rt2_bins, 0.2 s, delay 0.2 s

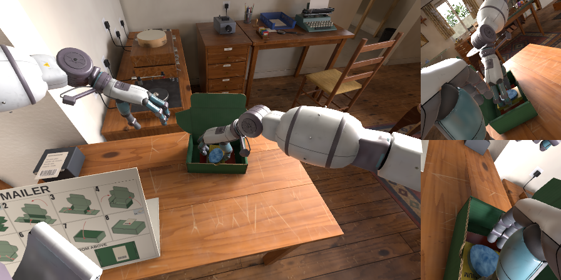R 598 242 835, 7 6 -100, -13 99 5, 65, tips 21 14 153, 30 100 155, 6 99 155. L 502 447 995, 12 -23 -97, -46 85 -26, 82, tips 22 -6 153, 30 -109 155, 6 -109 155. Base. Head 29 48. Camera 186 37 1437, 58 32 -75, 48 -88 0

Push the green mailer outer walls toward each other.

0 128 128 147 128 128 128 121 128 128 128 128 128 128 128 128 128 128 128 128 128 128 128 80 128 128 128 128 128 128 128 128 128 128 128 128 128 128
